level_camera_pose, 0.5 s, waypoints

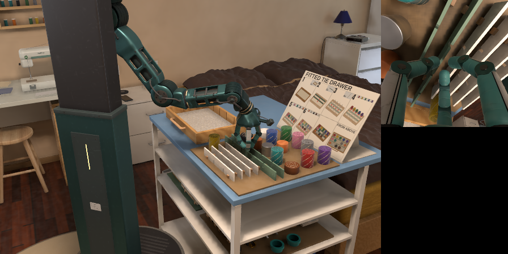R 207 652 1325, 0 100 0, -91 0 -42, 16, tips 0 -17 152, 14 8 152, -14 8 152. Base. Camera 724, -1 39 92, 100 3 0
R552663581500600500409500458016t500500500i500500500m500500500 B500500500

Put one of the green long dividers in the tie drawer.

R552667581500600500409500458020t500499500i502501501m498501501
